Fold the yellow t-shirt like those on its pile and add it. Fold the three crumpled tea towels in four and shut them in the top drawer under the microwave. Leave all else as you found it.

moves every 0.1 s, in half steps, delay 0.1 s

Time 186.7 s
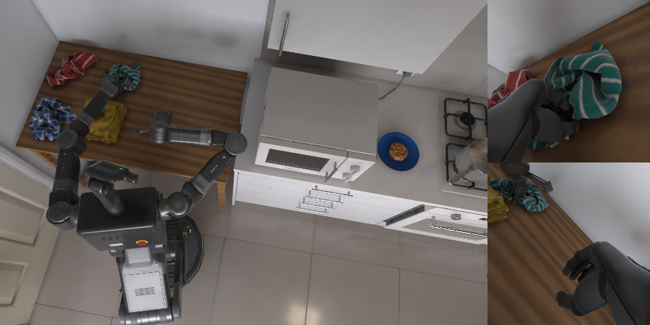C571 R419872418499600509489491599027t515526624i521568625m504568625r487568622l472570609e501838383 L349914488499600506528506404002t515461626i521445626m504444625r487447622l472445609e326863389

Lt500496498m500505500l500505500
L497506498t500486496i499506498m500504499
Lt502471489i498512495m501507497
Lt505458480i497518491m501510495
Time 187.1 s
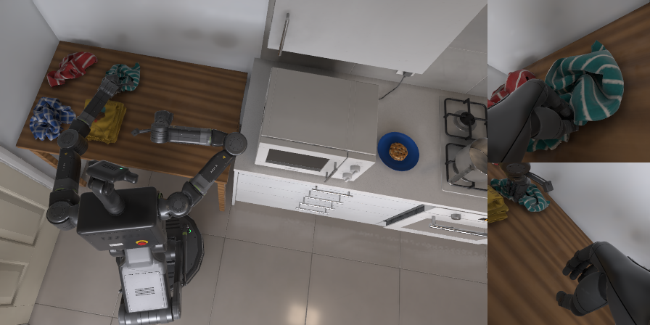C571 R419872418499600509489491599027t515526624i521568625m504568625r487568622l472570609e501838383 L349914489499600505528506404000t515461626i521453625m504449625r488453622l472451609e327862389

Lt506455477i498521489m501511494
Li498521489m501512494
hold
L498502496
L500494493
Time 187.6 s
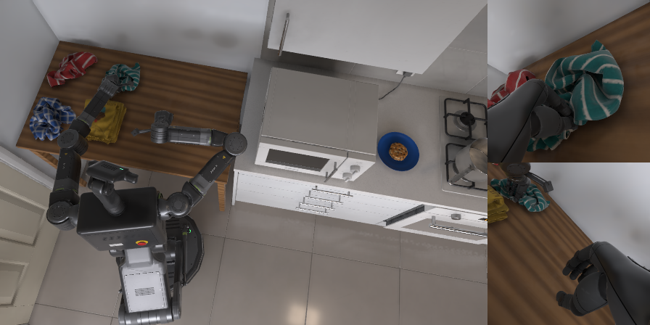C571 R419872418499600509489491599027t515526624i521568625m504568625r487568622l472570609e501838383 L349914489498600505528506404000t515458626i521452625m505447626r488453622l472452609e327862389

L504482491500500500500
L505470489
L507460488
L507456488500502500500
